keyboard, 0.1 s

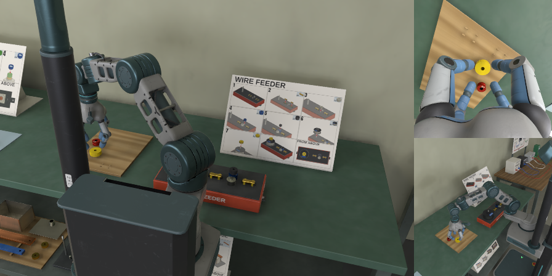R -373 743 1182, 0 100 0, -87 0 49, 56, tips 0 -38 157, 37 0 158, 0 37 158, -37 0 157. Base. Camera 816, 2 52 86, 100 -5 0

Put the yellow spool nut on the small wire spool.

> f9 w1
